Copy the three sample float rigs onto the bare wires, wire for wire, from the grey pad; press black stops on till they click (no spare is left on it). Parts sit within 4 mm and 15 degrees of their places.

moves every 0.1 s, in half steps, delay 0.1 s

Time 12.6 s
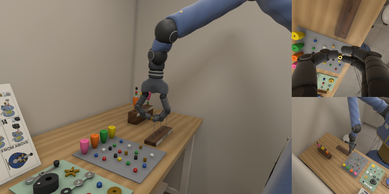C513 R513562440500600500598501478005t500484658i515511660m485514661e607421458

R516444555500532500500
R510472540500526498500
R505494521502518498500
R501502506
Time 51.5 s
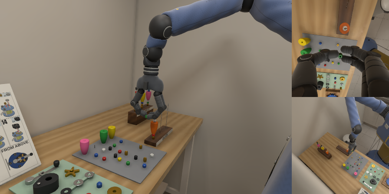C513 R508559439499600500592501460005t500484659i515510660m485514660e604431464

R537448561500508498500e560482503
R532462552500508500500e548490504
R521484534500508498500
R512502516502506498500
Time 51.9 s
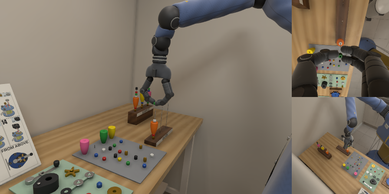C513 R516550452499600500589501454005t500484659i515510660m485514660e618426465

R504508503
R500502498
hold
hold
R499514496
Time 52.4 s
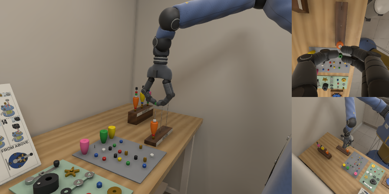C513 R517551453500600500588500453005t500484659i515510660m485514660e619427465

R498528498
R498530498
R498522498
R499518496
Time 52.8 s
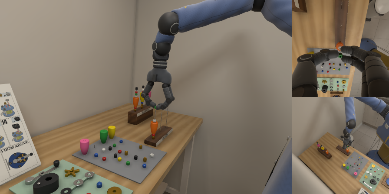C513 R517556453500600500588500453005t500484659i515510660m485514660e617429467

R499516496
R501526496
R500534498
R498534498e492520511
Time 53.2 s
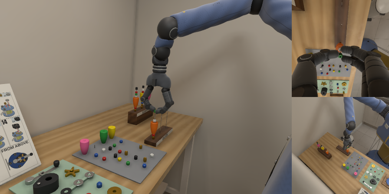C513 R517561453500600500588500453005t500484659i515510660m485514660e616433468

R499526496
R501514496
hold
hold
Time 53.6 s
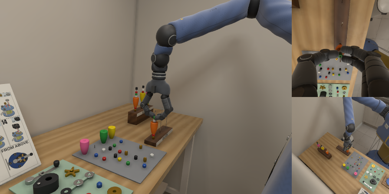C513 R517567453500600500588500453005t500484659i515510660m485514660e614436470

hold
Rm500499500
Rt500500499m500499500
Rt500498500i500502500m500502500
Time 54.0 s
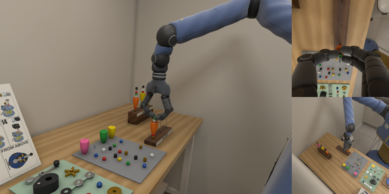C513 R517567453500600500588500453005t500484659i515510660m485514660e614436470

Rt500497500i500503500m500503500
Rt500496500i500505500m500505500
Rt500498500i500506500m500503500
Ri500505500
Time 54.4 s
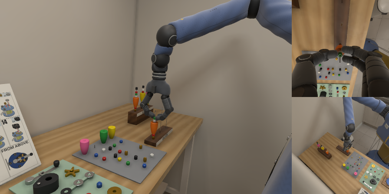C513 R517567453500600500588500453011t500481659i515513660m485517661e614436470

hold
R498486498
R498468498
R500448498
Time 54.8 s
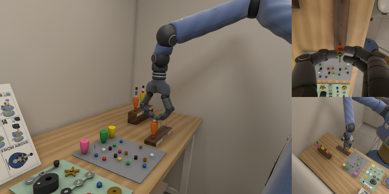C513 R517566453500600500588500453015t500481659i515517660m485518661e614435470

R500434498
R490430488500494500500e507464479
R475432478500484500500e488460472
R459446465500476498500e468468471
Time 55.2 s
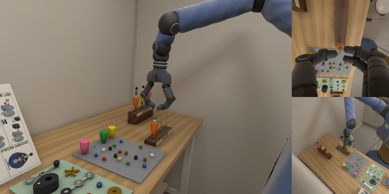C513 R516554453499600500589501454015t500481659i515518660m485518661e618428466

R448462455498470498500e452476470
R441478450498466500500
R439488450500466500500
R441504448500466500500
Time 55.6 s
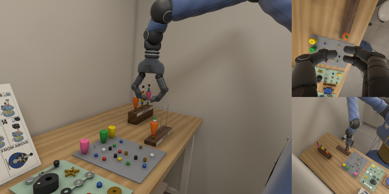C513 R506545444500600500597500474015t500481659i515518660m485518661e608422459

R441516448500464502500
R445528451500464502500e436510482
R450540456500466502500e436514482
R456550461500466502500e439524488
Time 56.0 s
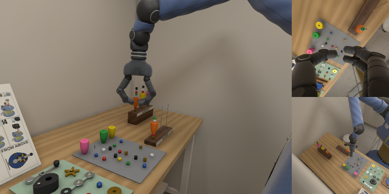C513 R493549434500600500600500501015t500481659i515518660m485518661e593422454

R463560466500466502500
R470566473500466502500
R477570478500466502500
R483572481500464502500
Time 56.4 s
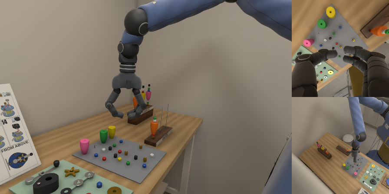C513 R485562427500600500596500527015t500481659i515518660m485518661e581428451

R486574484500466500500
R490574488502466500500e460536498
R493574493502466502500e465534501
R497562493500470502500
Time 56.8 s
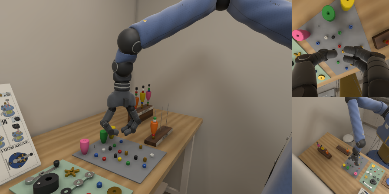C513 R481578424501600500586499551015t500481659i515518660m485518661e571435451

R501544496500476502500
R500526498500484502500
hold
hold
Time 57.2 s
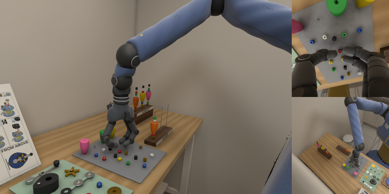C513 R481589424500600500575500566015t500481659i515518660m485518661e567440451

R501498496
hold
hold
R496508499
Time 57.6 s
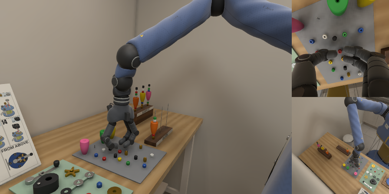C513 R481589424500600500575500567015t500481659i515518660m485518661e567441452

R496516499
R498522498
R498520498
R498516498
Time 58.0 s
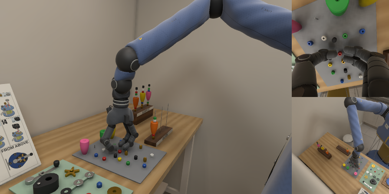C513 R480593424500600500575500567015t500481659i515518660m485518661e566443452

R500508498
R500504498
hold
hold
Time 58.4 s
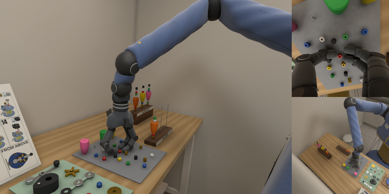C513 R480595424500600500575500567015t500481659i515517660m485518660e565445453

Rt500505500i500496500m500495500
Rt500506500i500495500
Ri500495500m500495500
Rt500501500i500495500m500498500
Rt500498500i500495500m500500499
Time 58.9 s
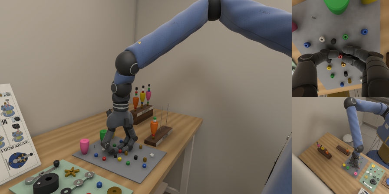C513 R480595424500600500575500567006t500485659i515513660m485515661e565445453

Ri500495500
Rt500501500i500501500m500499500
Rt500501500m500498500
R499496496
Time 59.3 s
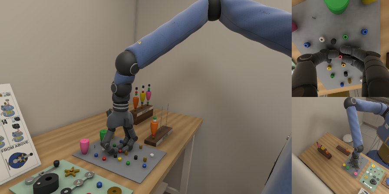C513 R480595424500600500575500567005t500484659i515509660m485515660e565445453

R501490496
R500478498
R500460498i500499500
R502446500500502500500
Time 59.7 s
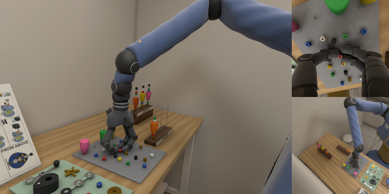C513 R480594424500600500575500567005t500485659i515511660m485514660e566444452

R508440503500510498500e521466493
R513442508500520498500e527468496
R516442513500528500500
R522444518500534500500
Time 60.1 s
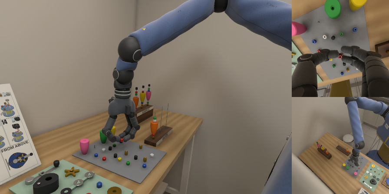C513 R482582425500600500580500561005t500485659i515510660m485514660e571436451

R527446520500536498500
R529450521500534498500
R531452523500534500500
R533456523500534498500
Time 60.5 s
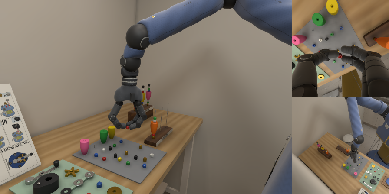C513 R488570430500600500592500538005t500485659i515510660m485514660e581431454

R536458526500534498500
R536460528500534498500e547486511
R538462530500534498500e549486512
R538464528500536498500e548490514
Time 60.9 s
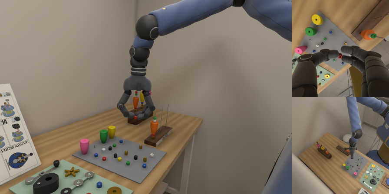C513 R496561436500600500599500513005t500485659i515510660m485514660e593428458

R540466531500536500500
R542468531500534498500
R543470533500534498500
R543472533502534498500
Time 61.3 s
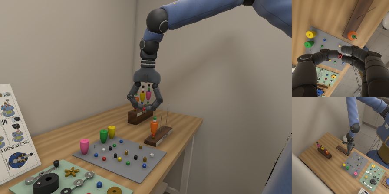C513 R505554443500600500599500486005t500485659i515510660m485514660e605425461

R543476533502534498500
R542482531500534498500e547500511
R531496523500528500500e531506511
R517508511500518500500
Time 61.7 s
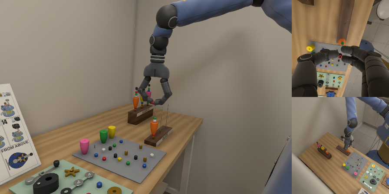C513 R514549451500600500592500461005t500485659i515510660m485514660e617425464

R506508503500510498500
hold
hold
hold
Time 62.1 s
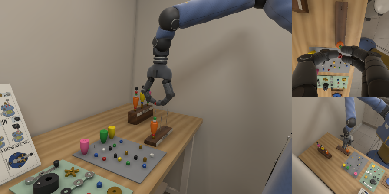C513 R517551453500600500588500452005t500485659i515510660m485514660e619426465

R501516496
R500532498
R500534498
R500524498
